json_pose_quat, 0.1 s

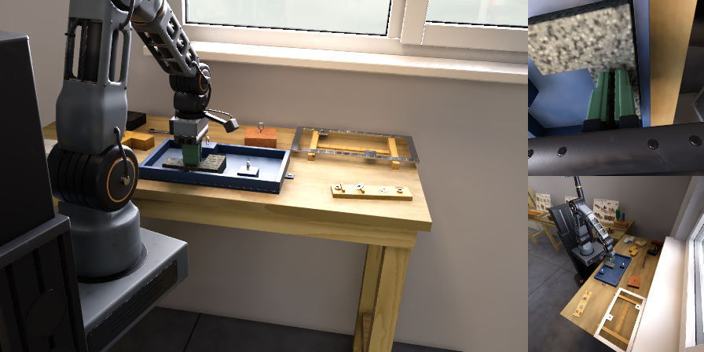R 399 32 54, 0 0 -100, -96 -29 0, 4. Base. Camera -496 -576 497, 83 39 -41, 44 -90 4
{"arm": {"position": [0.399, 0.032, 0.054], "rotation": [0.000, -0.802, 0.597, 0.000], "gripper": 0.004}, "base": [0.000, 0.000, 0.000]}

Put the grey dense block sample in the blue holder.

{"arm": {"position": [0.399, 0.032, 0.052], "rotation": [0.000, -0.802, 0.597, -0.001], "gripper": 0.024}}
